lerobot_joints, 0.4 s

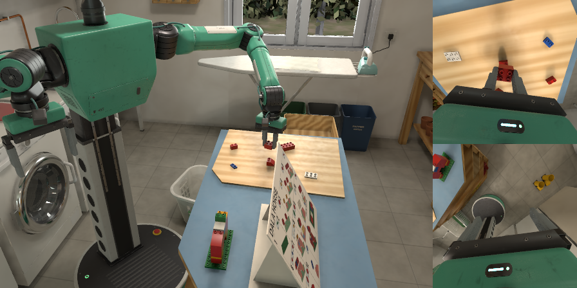R joints 124 73 -107 122 -74 98 -132, 445 -368 413, 0 0 -100, 0 -100 0, 110. L joints 70 76 -94 112 -104 71 -39, 463 440 119, -1 1 -100, -97 -22 0, 31. Torso joints 779. Base. Camera 1193 -569 840, -62 60 -50, 71 71 -2
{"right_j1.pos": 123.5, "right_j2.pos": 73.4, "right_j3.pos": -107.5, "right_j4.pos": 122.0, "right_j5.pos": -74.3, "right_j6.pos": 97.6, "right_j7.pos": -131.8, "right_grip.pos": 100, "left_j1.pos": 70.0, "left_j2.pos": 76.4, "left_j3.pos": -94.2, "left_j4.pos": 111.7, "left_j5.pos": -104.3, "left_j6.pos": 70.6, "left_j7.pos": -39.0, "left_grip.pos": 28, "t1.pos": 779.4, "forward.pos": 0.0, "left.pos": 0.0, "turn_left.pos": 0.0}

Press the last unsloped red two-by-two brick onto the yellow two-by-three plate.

{"right_j1.pos": 123.5, "right_j2.pos": 73.5, "right_j3.pos": -107.5, "right_j4.pos": 122.1, "right_j5.pos": -74.3, "right_j6.pos": 97.5, "right_j7.pos": -131.8, "right_grip.pos": 100, "left_j1.pos": 71.4, "left_j2.pos": 64.8, "left_j3.pos": -93.7, "left_j4.pos": 118.2, "left_j5.pos": -107.2, "left_j6.pos": 76.5, "left_j7.pos": -13.1, "left_grip.pos": 0, "t1.pos": 780.2, "forward.pos": 0.0, "left.pos": 0.1, "turn_left.pos": 0.0}
